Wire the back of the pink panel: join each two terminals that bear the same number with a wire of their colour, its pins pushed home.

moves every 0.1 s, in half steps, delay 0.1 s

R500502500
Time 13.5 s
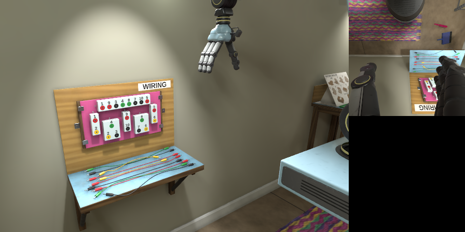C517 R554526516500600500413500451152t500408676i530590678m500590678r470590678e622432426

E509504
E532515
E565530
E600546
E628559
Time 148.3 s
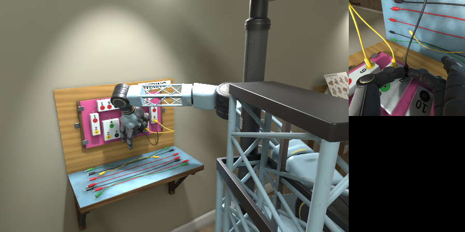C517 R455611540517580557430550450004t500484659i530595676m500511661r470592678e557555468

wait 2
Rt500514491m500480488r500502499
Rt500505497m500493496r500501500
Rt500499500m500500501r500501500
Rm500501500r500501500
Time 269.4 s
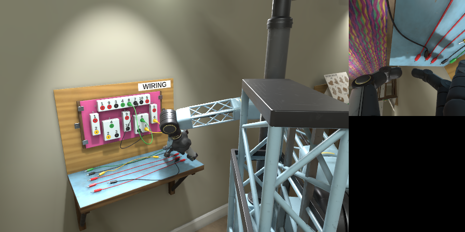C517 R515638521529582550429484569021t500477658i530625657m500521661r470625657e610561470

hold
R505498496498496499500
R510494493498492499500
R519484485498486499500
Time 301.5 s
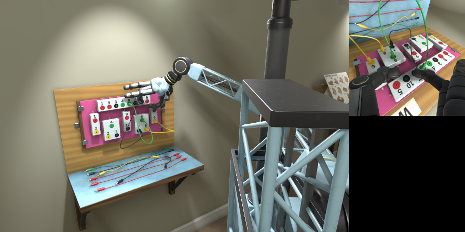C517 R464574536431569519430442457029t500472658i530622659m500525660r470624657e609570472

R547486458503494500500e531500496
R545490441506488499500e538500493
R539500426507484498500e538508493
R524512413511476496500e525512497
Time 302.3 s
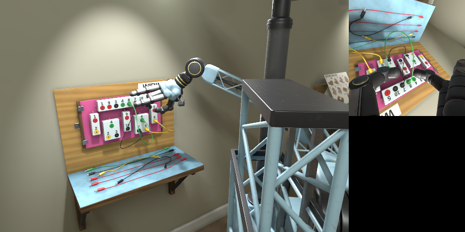C517 R475575510430570512441451436029t500472658i530622659m500525660r470624657e626574469

R464564412515464494500e465530513
R457570422515464494500e456528514
R452576428516464495500e448534516
R452578438516466495500e439538517
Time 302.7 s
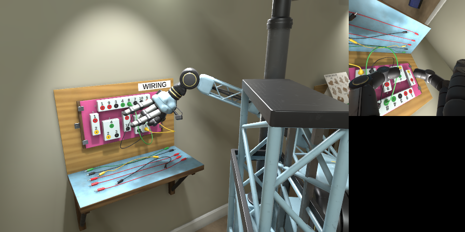C517 R467587491431572503456462418029t500472658i530622659m500525660r470624657e623580471

R450580447516466495500e438538516
R450582457516466495500e433538515
R450584467516464495500e430538512
R453580479516464495500e426536511
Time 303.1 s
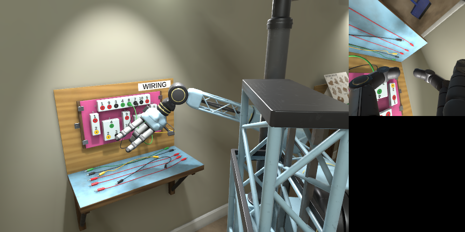C517 R457603480434575496477474406029t500472658i530622659m500525660r470624657e614589473

R453576489516466495500e423534509
R455570503516466495500e430526507
R458570513516466495500e424526505
R463560525516468495500e428520503
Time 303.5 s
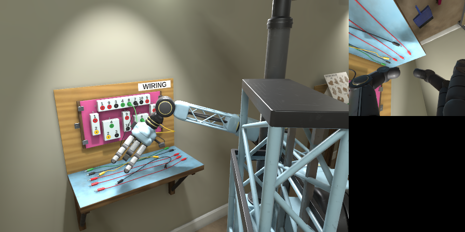C517 R447619477439578488501486401029t500472658i530622659m500525660r470624657e603596475

R467550527516470495500e432512501
R474546531515476497500e437512500
R480532530512480497500e446508499
R488520519508486499500
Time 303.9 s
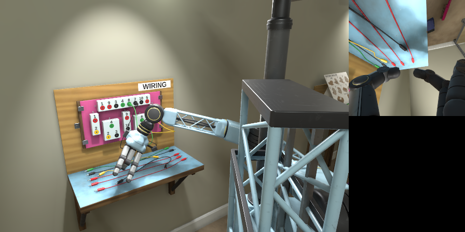C517 R440631483445582484522496403029t500472658i530622659m500525660r470624657e592599475

R493512512506492499500
R498504506
hold
hold
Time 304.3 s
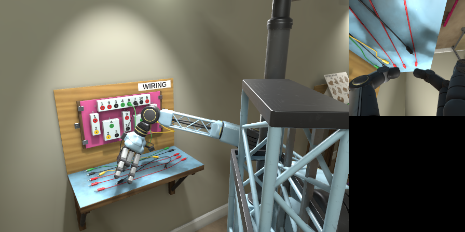C517 R438633486447583483530500404029t500472658i530622659m500525660r470624657e588600475

hold
R501510498500496500500t500503500i500502498m500498500
R501524496500492500500m500498499
R498546493500486500500t500506498i500499500m500493497r500495504e472530497
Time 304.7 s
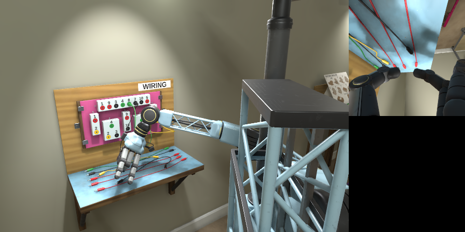C517 R438635486447583483531500405028t500473658i530622659m500525660r470624657e588600475

R499558492500480500500t500500501i500503497m500499500r500501500e469544494
R499564492500480500500t500502499i500502498m500495499r500498502
R500558493500484500500t500499501i500506495m500502502r500503498
R499544494500492500500
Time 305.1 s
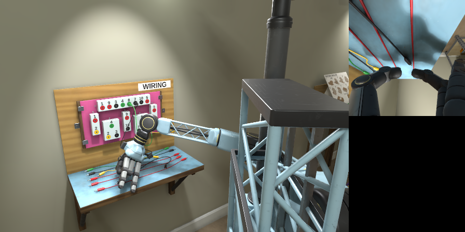C517 R437646484449583476543500409021t500476657i530619662m500520659r470623658e585607474

R501534496500496500500
R501520498
R503512500e484512498
hold
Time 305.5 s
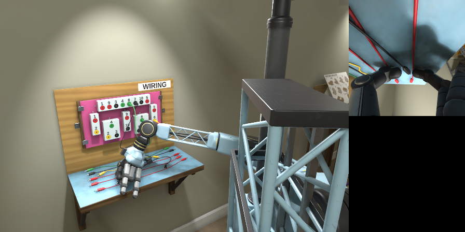C517 R437652484450583475545500411024t500476658i530624657m500523660r470625657e585611474

hold
hold
hold
hold
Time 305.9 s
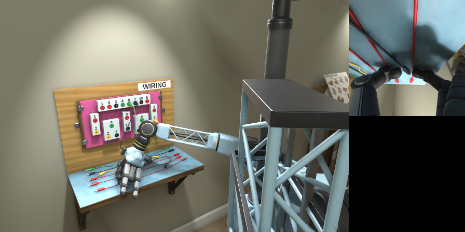C517 R437652484450583475545500411024t500475658i530624657m500523660r470625657e585612474

R499506502t500501500m500499500e483492499
R496506505t500505500m500496500e479482501
hold
hold
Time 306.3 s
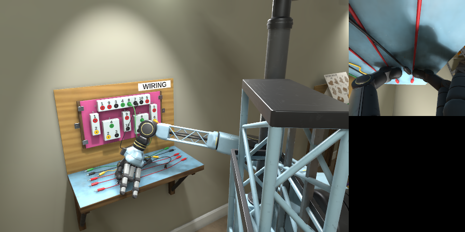C517 R437652484450583475545500411020t500478657i530624657m500522659r470625657e584610474

R500504500t500503501m500496501
Rm500496501
Rt500502501m500496501
Rt500503500m500495500
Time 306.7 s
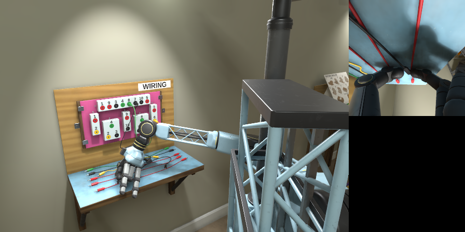C517 R436652485450583475545500411013t500481658i530624657m500518660r470625657e584609474

R500502500t500503500m500495500e483494499
R500500500t500503500m500495500e484482501
R503490500t500500501m500500501
R506478502t500504497i500499501m500491495r500498502
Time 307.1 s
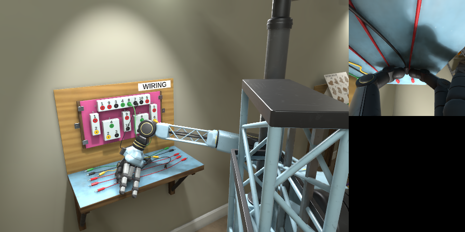C517 R436652485450583475545500411007t500484658i530624657m500514660r470625657e584607474

R506466505t500507496i500496504m500488493r500495504
R507460508t500507496i500494505m500488494r500493506
R508466509t500499502i500501498m500503504r500502498
R508476506t500501502m500501504
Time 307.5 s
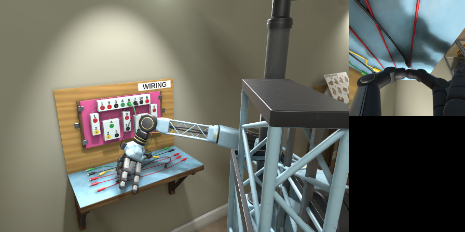C517 R437645486450583475545500411000t500487656i530620661m500506656r470620661e585603475

R504488501t500503502i500505496m500500503e483498499
Rt500505501e481508498
Rt500504497i500499501m500493496r500499501
Rt500502498i500493506m500495497r500493506
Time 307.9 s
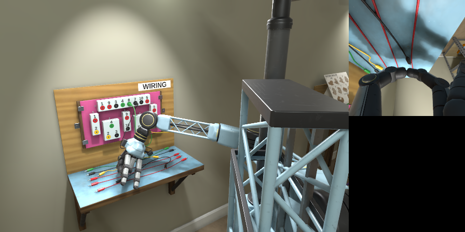C517 R438642487450583475545500411000t500489659i530625656m500508661r470625657e585601475

Ri500493506m500496498
R501500498i500492506r500492506
Ri500493505r500493505
Ri500494504r500494504
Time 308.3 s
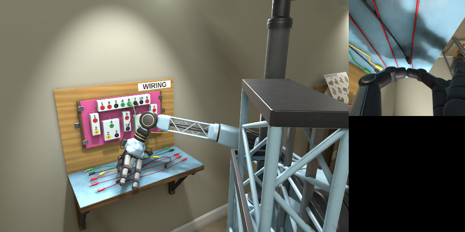C517 R438642486450583475545500411000t500488658i530616664m500508660r470616664e585602475

R503500500i500495503r500495503
R503498500t500499499i500499501m500500499r500499501
R502492497t500494500i500506496m500507500r500506496
R502484494t500489501i500511492m500513500r500511492
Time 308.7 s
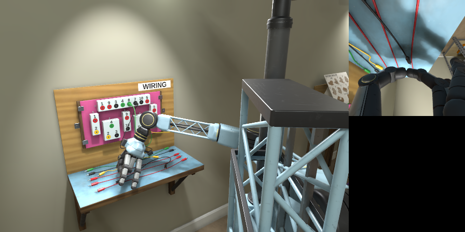C517 R438642487450583475545500411000t500487658i530612667m500508660r470612667e585602475

R503476492t500490500i500511491m500513500r500511491
R503472492
R502470491m500503500
R500474493e481494498
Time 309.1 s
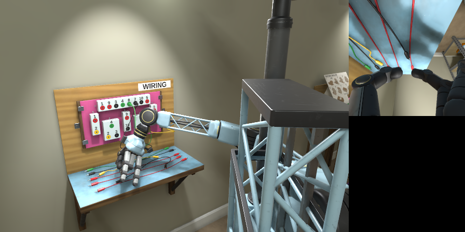C517 R438637485450583475545500411020t500477658i530624658m500521660r470624658e586599475

R502482494e481500498
R502492497e483498502
hold
hold
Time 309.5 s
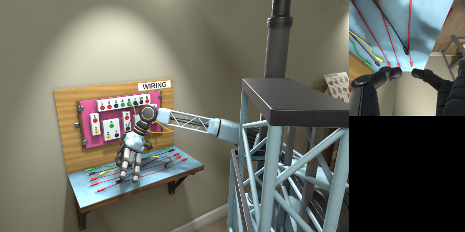C517 R438634484450583475545500411021t500477658i530625657m500521660r470625657e585597475

hold
hold
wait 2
R498510499500502500500
R498524499499504502500t500498500m500501500
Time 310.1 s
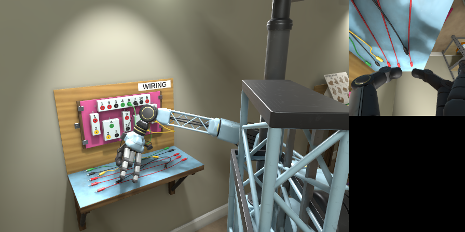C517 R438633484450583475545500411021t500477658i530625657m500521660r470625657e585597475

R494546498497506500500
R494560498496506502500e485542496
R492564497496506502500e482542497
R495558496496506502500e485536496
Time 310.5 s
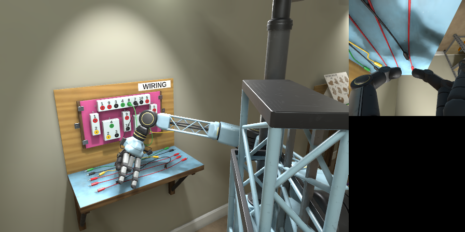C517 R437641484449582475542499409023t500475657i530625657m500522660r470625657e585601475

R498544499e485528496
R501532498500502500500
R503522500
R501512498
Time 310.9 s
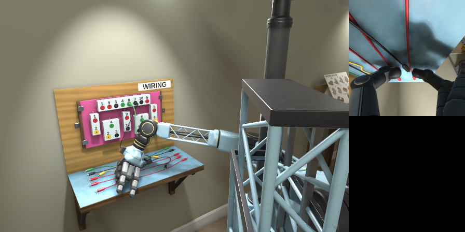C517 R436651484448581475539497408023t500475657i530625657m500522660r470625657e586607474

Rt500500501
R503506500
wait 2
R498506503t500503501m500497500
R494506505t500504501m500495500
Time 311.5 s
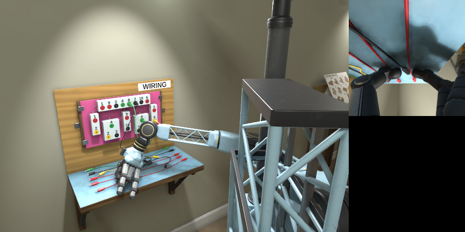C517 R436652484448582476539498408023t500476657i530625657m500522660r470625657e586608474

hold
Rt500502502m500496501
Rt500502502m500496501
Rt500502501m500495500
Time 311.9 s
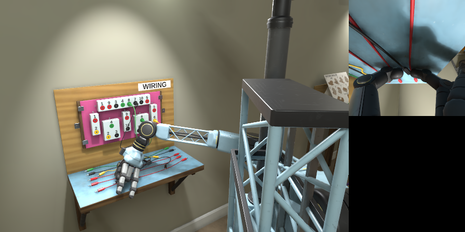C517 R435652485448582476539498408014t500480657i530625657m500517660r470625657e585607474

Rt500503501m500495500
Rt500503501m500495500
R500504497t500498501m500495500
R501500498t500501499i500499501m500495497r500499501
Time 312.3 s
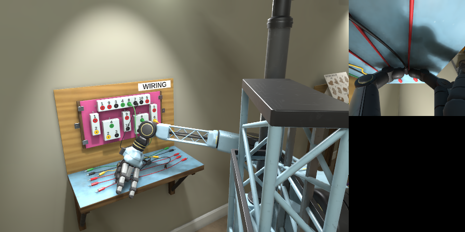C517 R435652485448582476539498408007t500482657i530625657m500513660r470625657e585607474

R500492500t500508496i500494505m500486492r500495505
R503480502t500514493i500493506m500478485r500493506
R506466505t500512494i500492506m500482489r500493506e484486501
R510460507t500508496i500492506m500487493r500492506e487486500
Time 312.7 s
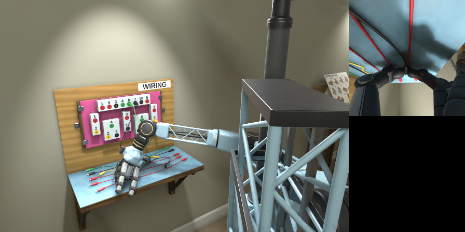C517 R435650485448582475539497408005t500482658i530620661m500511659r470621660e585606474

R510466507t500507496i500492506m500489494r500492506
R506474505i500492505r500492506
R505486504i500492505r500492505
Ri500492505r500492505
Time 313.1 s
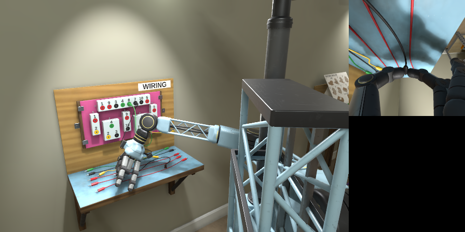C517 R436643486448582475539497408004t500483658i530611667m500511660r470612667e585603475

Ri500492505r500494504
Ri500492505r500493504
Ri500492504r500496502
hold
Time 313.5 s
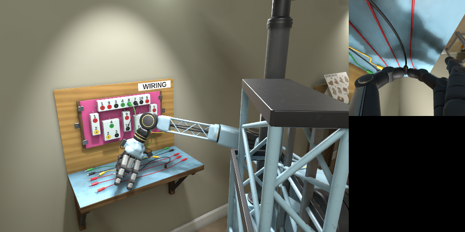C517 R436642487448582475539497408004t500483658i530601673m500511660r470603673e585602475

Rr500498501
hold
hold
hold
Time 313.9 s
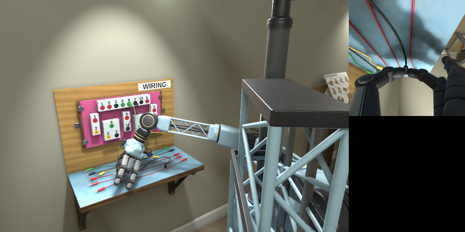C517 R436642487448582475539497408004t500483658i530596676m500511660r470600675e585602475

hold
hold
R504494495500504500500
R506484492497508500500
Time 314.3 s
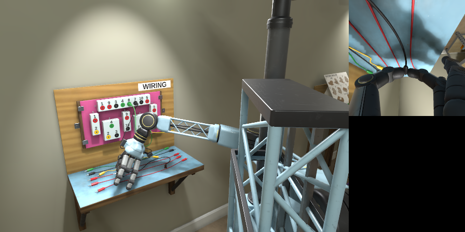C517 R436642487448582475539497408004t500483658i530596676m500511660r470599675e585602475

R511466488496512502500
R514452488494518501500e512478501
R519434485493526502500i500499500m500488493r500499500e519470502
R520420480490532503500e526456502
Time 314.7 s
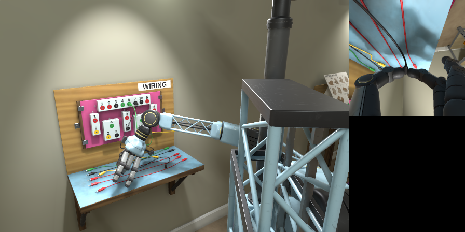C517 R438636485445581478531495405004t500483658i530596676m500511660r470599675e589599475

R525410481490534503500t500509495m500486491r500499500e527442501
R522408481490536503500t500511494m500483490r500497501e524440498
R520404487490536503500t500512493m500481488e518436496
R518406489490536503500t500514492m500479486e512434494
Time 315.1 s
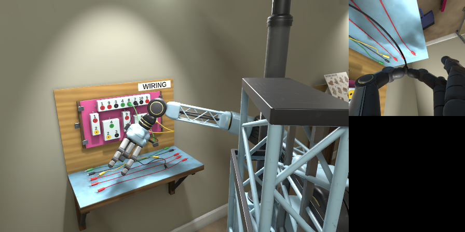C517 R442619482440579487508490401004t500483658i530595676m500511660r470597675e598588475

R515400497489536504500t500515491m500477484e506426492
R513400500489538504500e500426490
R510400507489538502500t500517490m500475483e491426488
R506398512490536503500e484420485
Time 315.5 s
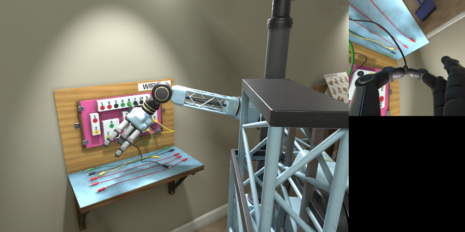C517 R444599481436577498482482403004t500483658i530595676m500510660r470595676e603574473

R501398518490536503500e478420483
R499398524490538503500e470418480
R497398528490538503500e464422478
R494398531490538503500e458422476
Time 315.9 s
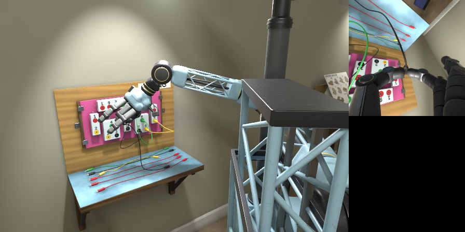C517 R445578485436576509457475413004t500483659i530595676m500511660r470595676e602558470

R492396537490538503500e449426474
R489396537490536503500e443428472
R488400539492536504500e439430468
R491404538493534502500e437434467
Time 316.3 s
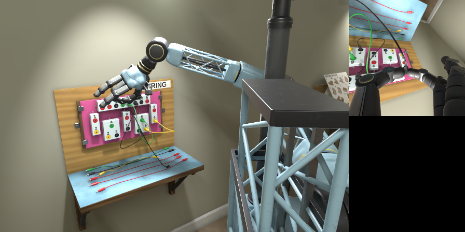C517 R443557493439576520437468429004t500483659i530595676m500511660r470595676e596542464

R490418533493530502500e437446470
R492434527496524502500e442458474
R495458519499518502500e454466478
R497472510499512502500e465470481
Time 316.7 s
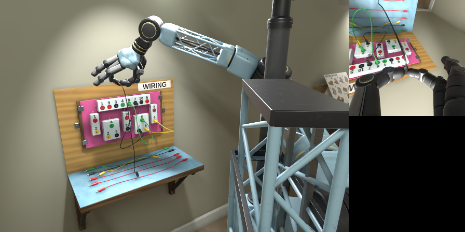C517 R441540500443577528424464446004t500483659i530595676m500511660r470595676e588531458

R502486504t500515491i500499501m500477484r500499500
Rt500512493i500497502m500481488r500497501
Rt500508495i500496502m500487492r500496502
Ri500498501r500498501
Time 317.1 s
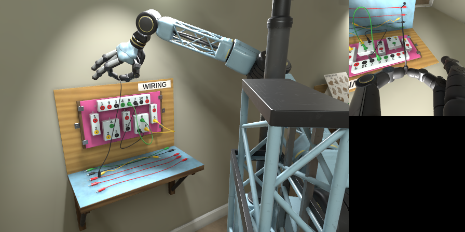C517 R440536502444577531421463450004t500483659i530594677m500511661r470594676e586526456

Rr500501500
Ri500502499
hold
hold
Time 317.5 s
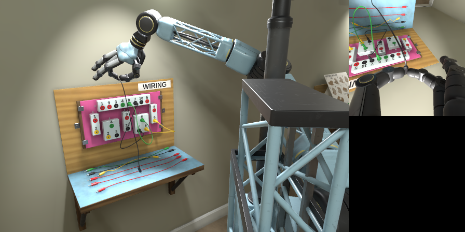C517 R440536502444577531422463450004t500483659i530592677m500511661r470593677e586526456

hold
hold
hold
hold
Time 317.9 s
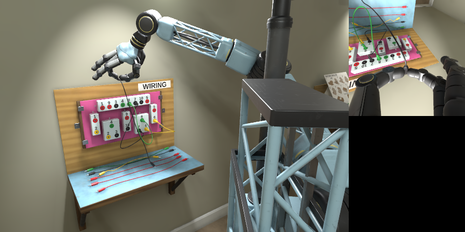C517 R440536502444577531422463450004t500483659i530594677m500511661r470594677e586526456

hold
hold
hold
hold
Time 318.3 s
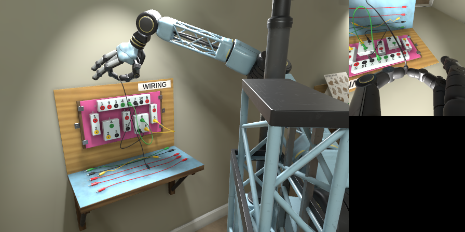C517 R440536502444577531422463450004t500483659i530594677m500511661r470594677e586526456

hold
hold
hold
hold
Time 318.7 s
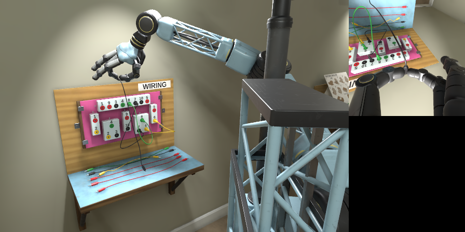C517 R440536502444577531422463450004t500483659i530594677m500511661r470594677e586526456

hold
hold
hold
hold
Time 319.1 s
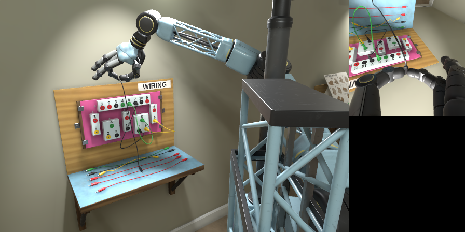C517 R440536502444577531422463450004t500483659i530594677m500511661r470594677e586526456

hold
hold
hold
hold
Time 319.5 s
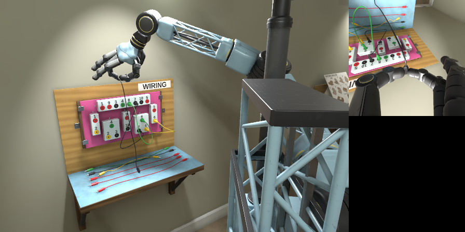C517 R440536502444577531422463450004t500483659i530594677m500511661r470594677e586526456

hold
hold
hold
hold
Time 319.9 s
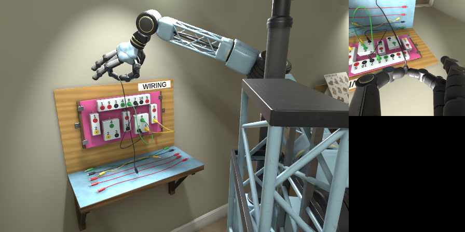C517 R440536502444577531422463450004t500483659i530594677m500511661r470594677e586526456

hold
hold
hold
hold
